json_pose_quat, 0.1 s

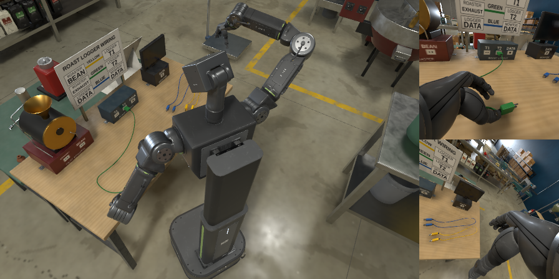R 487 -294 1361, 0 0 -100, 100 0 0, 81, tips 13 -10 103, 18 89 104, 3 89 105, -11 90 102, -24 88 86. L 398 163 908, 39 -60 -70, -83 -55 0, 30, tips 12 -18 105, 20 -61 105, 5 -60 105, -8 -34 55, -18 -33 50. Base. Camera -504 370 2096, 52 -34 -79, -49 -87 5
{"right": {"position": [0.487, -0.294, 1.361], "rotation": [0.000, -0.708, -0.706, 0.000], "gripper": 0.081, "thumb": [0.013, -0.010, 0.103], "index": [0.018, 0.089, 0.104], "middle": [0.003, 0.089, 0.105], "ring": [-0.011, 0.090, 0.102], "little": [-0.024, 0.088, 0.086]}, "left": {"position": [0.398, 0.163, 0.908], "rotation": [0.185, 0.812, -0.434, 0.342], "gripper": 0.030, "thumb": [0.012, -0.018, 0.105], "index": [0.020, -0.061, 0.105], "middle": [0.005, -0.060, 0.105], "ring": [-0.008, -0.034, 0.055], "little": [-0.018, -0.033, 0.050]}, "base": [0.000, 0.000, 0.000]}

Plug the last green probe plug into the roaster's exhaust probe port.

{"left": {"position": [0.404, 0.157, 0.901], "rotation": [0.183, 0.813, -0.431, 0.346], "gripper": 0.029, "thumb": [0.012, -0.019, 0.104], "index": [0.020, -0.060, 0.105]}}
